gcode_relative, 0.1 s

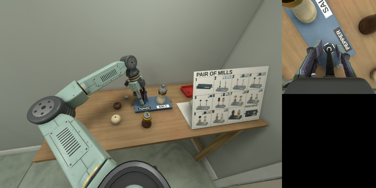R 663 -97 912, -20 -30 -93, -84 54 0, 37. Base. Head -9 41. Camera 239 -13 1338, 74 -12 -66, -16 -99 0

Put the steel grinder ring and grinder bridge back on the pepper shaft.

G91 G1 X6.4 Y6.2 Z9.9 A0.0 B0.0 C2.5 S37.1
